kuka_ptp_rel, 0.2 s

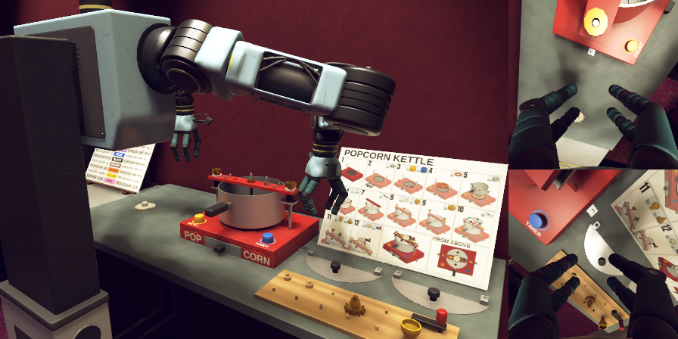R joints 49 69 -67 109 74 -81 78, 414 -315 975, -4 2 -100, 76 -65 -4, 40, tips 19 -28 131, 19 28 131, -19 28 131, -19 -28 131. L joints 88 49 -98 113 -97 82 -95, 433 166 1051, 3 2 -100, -94 -34 -3, 41, tips 18 28 131, 19 -29 131, -19 -28 131, -19 28 131. Torso joints 841. Base. Camera -400 -687 1301, 79 56 -25, 57 -82 -1

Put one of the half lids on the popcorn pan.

R: PTP_REL {A1 -3.34, A2 2.18, A3 -1.79, A4 -3.52, A5 -0.85, A6 6.86, A7 -20.58}
R: GRIP(39.5)
L: PTP_REL {A1 -0.59, A2 5.00, A3 0.51, A4 3.13, A5 -0.24, A6 0.29, A7 14.22}
L: GRIP(40.4)
